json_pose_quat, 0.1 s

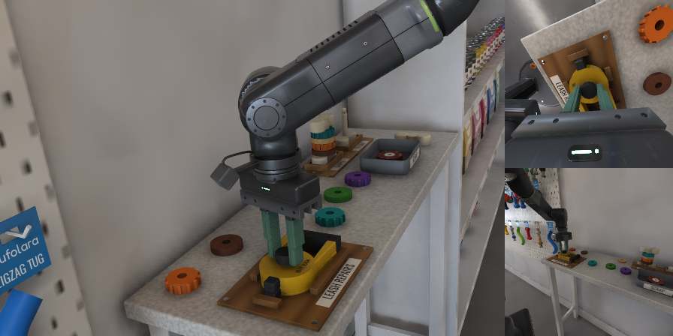R 430 307 54, 0 0 -100, 99 11 0, 30. Base. Camera -70 715 416, 76 -56 -34, -62 -78 -11
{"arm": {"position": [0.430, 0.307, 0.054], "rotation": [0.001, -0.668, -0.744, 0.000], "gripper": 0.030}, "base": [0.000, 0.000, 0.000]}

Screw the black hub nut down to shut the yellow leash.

{"arm": {"rotation": [0.001, -0.821, -0.571, 0.001], "gripper": 0.000}}
